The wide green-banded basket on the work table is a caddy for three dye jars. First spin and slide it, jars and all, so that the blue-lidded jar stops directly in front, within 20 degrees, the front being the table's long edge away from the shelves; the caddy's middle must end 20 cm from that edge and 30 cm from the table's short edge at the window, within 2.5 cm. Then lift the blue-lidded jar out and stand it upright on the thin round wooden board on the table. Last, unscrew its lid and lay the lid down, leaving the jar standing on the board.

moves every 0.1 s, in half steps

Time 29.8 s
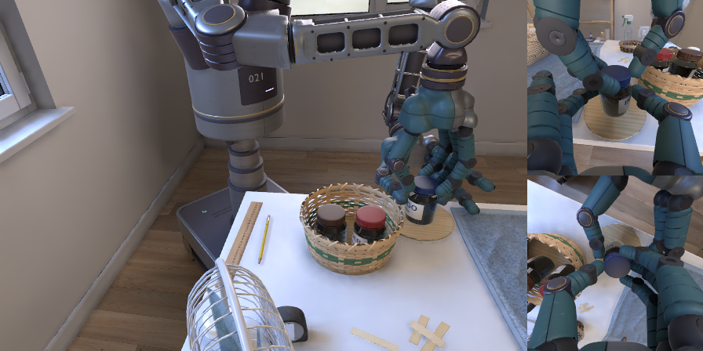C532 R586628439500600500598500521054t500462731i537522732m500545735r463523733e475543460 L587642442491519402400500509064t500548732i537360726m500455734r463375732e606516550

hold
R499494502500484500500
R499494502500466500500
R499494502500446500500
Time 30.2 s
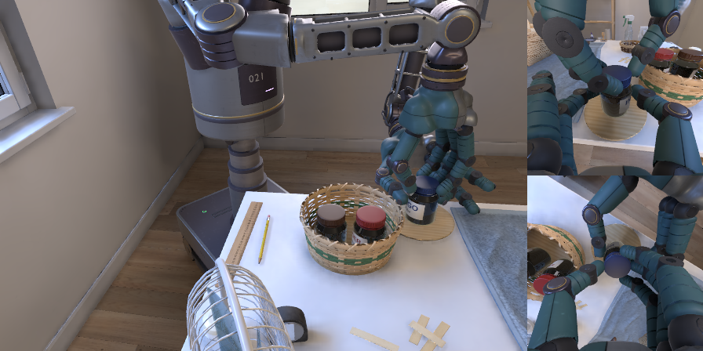C532 R586628439500600500593500536054t500463731i537523733m500545735r463521733e475542460 L588642442492519402400500508064t500548732i537360726m500456733r463375732e606516550

R499494502500430500500
R501494504500410500500i500489496m500480495r500494498e505450489 Lt500470491m500541488
R499494504501398498500e506414479 L494498498500504500500
R498494501501396498500
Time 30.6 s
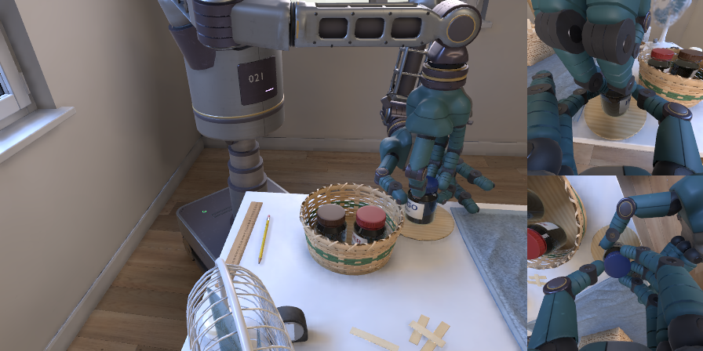C532 R586628439500600499560501580053t500463731i537523732m500545735r463520733e476532457 L587642442493519402400500508064t500548732i537360726m500456733r463375732e606517551

R498494501502400499500
R497496503502402499500
R496496505502404501500
R496494505500406500500
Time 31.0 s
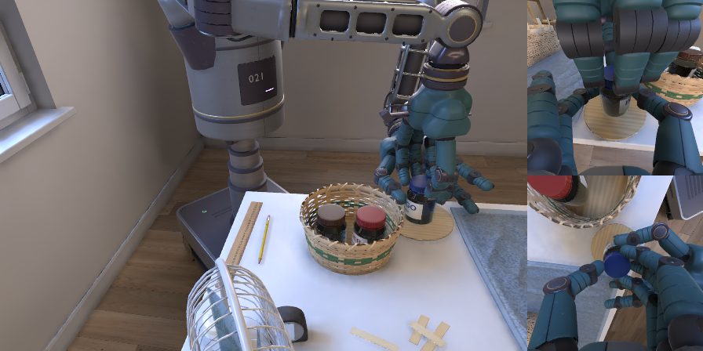C532 R587628439499600500483500599053t500463731i537523732m500545735r463521733e476526456 L587642442491519402400501509064t500549732i537360726m500456733r463375732e606517550

R496496505501406498500
R495496505502404499500e504502501
R493496504502404501500
R493496502502406501500
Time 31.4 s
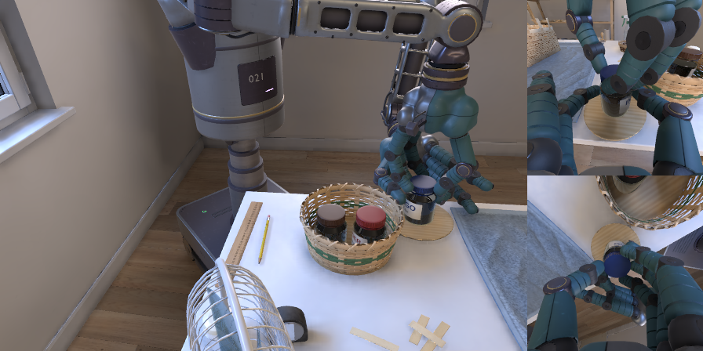C532 R587628439500600500423500564054t500463731i537523732m500545735r463521733e477525456 L587642442491519402400501509064t500549732i537360726m500457733r463375732e605516550

R493494502502406501500e503502503
R493494502502406501500 L502496499
R493496502500406500500i500491497r500494498
R493494502500406500500
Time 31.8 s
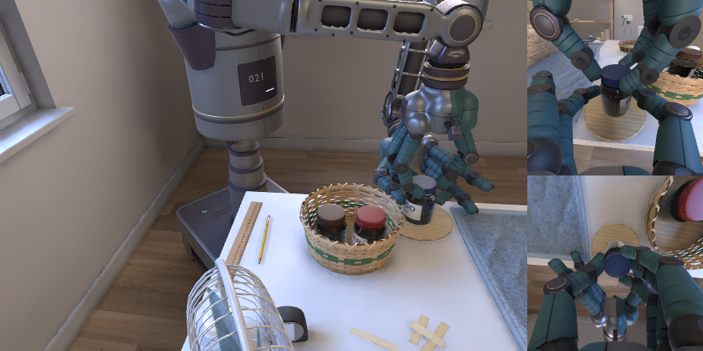C532 R587628439500600499400500499054t500463731i537523732m500545735r463521733e477523455 L586642442491519402400501509064t500549732i537360726m500457733r463375732e605516550

R494494500502406501500e499504504
R492494498502406501500
R492496498500406500500
R494496498500406500500
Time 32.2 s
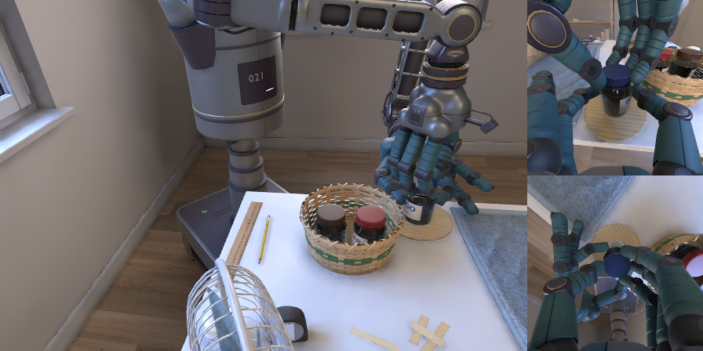C532 R587627440500600500425500434054t500463731i537523732m500545735r463521733e477522455 L587642442491519402400500509064t500549732i537360726m500457734r463375732e605516550

R494494498500406500500e503508503
R495496496500408500500
R495496496500408500500
R495494496500406500500
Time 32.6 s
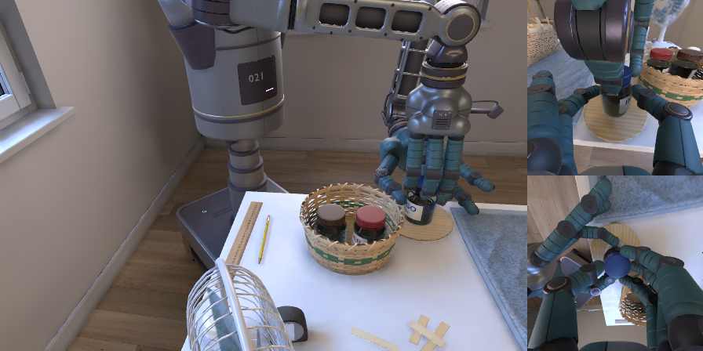C532 R586627440500600500485500401054t500463731i537523732m500545735r463521733e476522455 L587642441491519402400500509064t500549732i537360726m500456734r463375732e605516550

R497496497500406500500
R497496497499406502500m500479495r500495499e509506507
R497496497499406502500
R497496497500406500500
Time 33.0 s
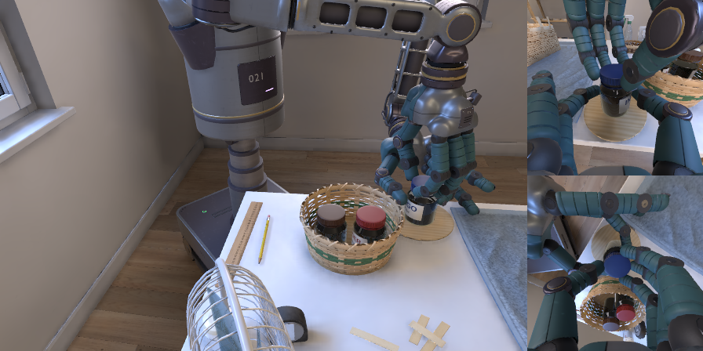C532 R586627440500600500553500415054t500463731i537523732m500545735r463521733e476521455 L587642441491519402400500509064t500548732i537360726m500456734r463375732e605516550

R498496499500406500500
R498496499498416499500
R500496500498432499500e509508505
R498490499500456500500
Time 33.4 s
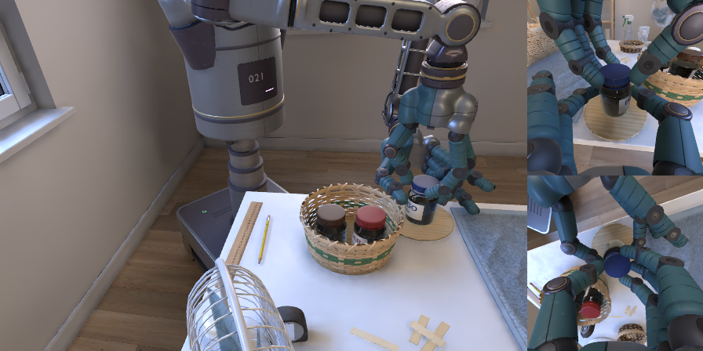C532 R586627440500600500589500454054t500463731i537523732m500545735r463521733e476520455 L587642442491519402400500509064t500548732i537360726m500456734r463375732e605516550

R498484499500482500500
R500482500
R498488499
hold
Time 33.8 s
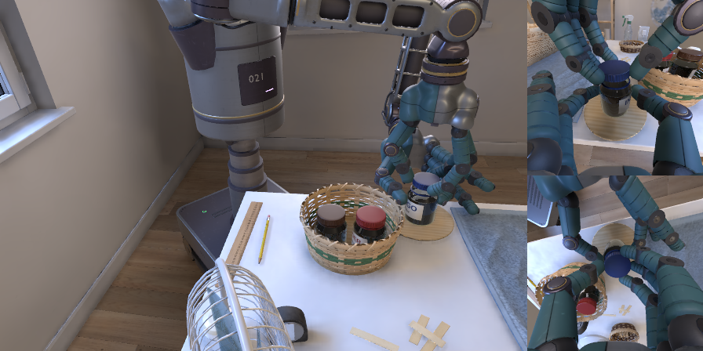C532 R586625439500600500592500461054t500463731i537523732m500545735r463521734e476520455 L587642442491519402400500509064t500548732i537360726m500456734r463375732e605516550

hold
R498494501t500524492m500479494r500495498
R498480501t500511497i500495499m500490498r500498500
R496464501t500501500i500499500m500499500r500499500 Lt500478494i500498499m500532491
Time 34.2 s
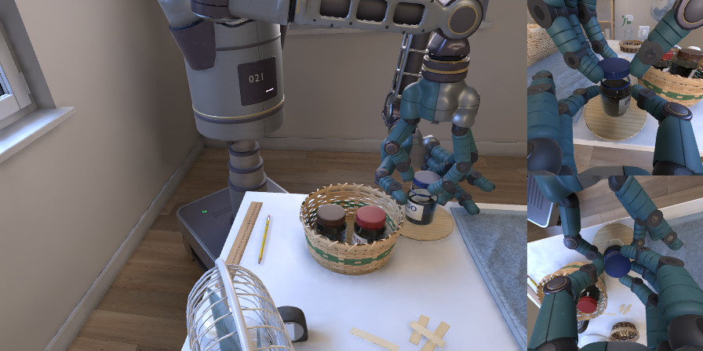C532 R586623439500600500592500461055t500463731i537523733m500546735r463522734e476519454 L587642442491519402400500509064t500548732i537360726m500456734r463375732e605516550

R484454504500508500500t500501500i500499500m500499500r500499500 Lt500492498i500499500m500511498
R468458510500516500500 Lt500501500m500500501
R447472512500526500500 Lt500501500i500501501m500499500
R431488516502534501500 Lt500502500m500499500
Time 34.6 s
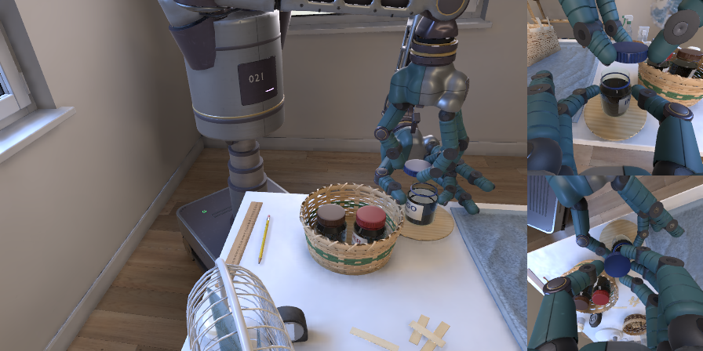C532 R581616441500600498587499451057t500461732i537523733m500546735r463522734e469513451 L587642442491519402400500509068t500550732i537360726m500453735r463375732e605516550

R425498516504538501500e433510479 Lt500502500m500499499
R424498518504540501500t500503499 Lt500505500i500495497m500495500r500493497
R424498518504540501500t500504498i500498499m500497499 Lt500512500i500486490m500488500r500478488
R424498518503538503500 Lm500488500r500471482
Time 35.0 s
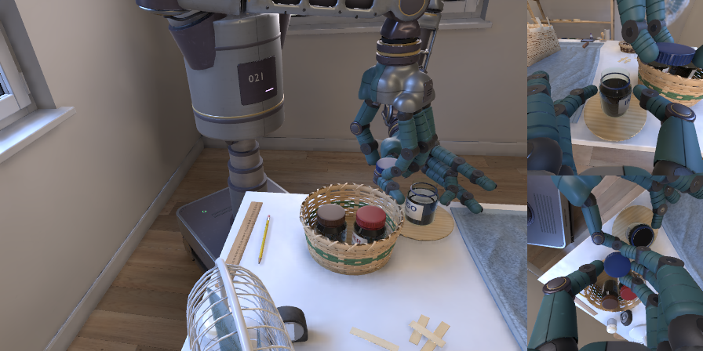C532 R563616445502600498567498426057t500461731i537523733m500546735r463522734e453513446 L587642442491519402400500509084t500558732i537352720m500445735r463361725e605516550

R426498519503538503500t500505499r500498499 Lt500507500i500488491m500492500r500474482
R426498519503538503500t500501500i500503501r500501500e440506492 Li500489491m500497500r500483487
R424498518505538504500t500502500i500502501r500499500 Li500490491r500490492
R424498518505538504500t500505499i500500501m500496499r500498500 L499496504t500503500m500498500r500494495
